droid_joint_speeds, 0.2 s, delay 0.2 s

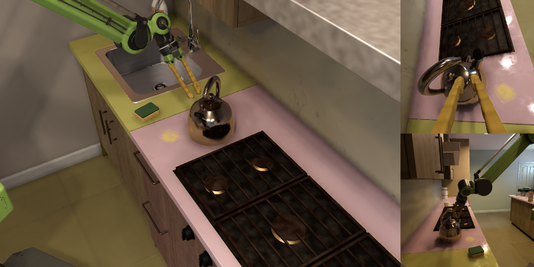R joints 27 42 132 -33 80 -83, 713 -497 187, -11 -55 -83, -86 46 -20, 14. Torso joints 334. Camera -351 -1025 1069, 67 32 -67, 42 -91 -1

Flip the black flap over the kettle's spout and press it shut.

[0.15, -0.09, -0.07, 0.38, 0.06, 0.44, 0.86, 0.000]
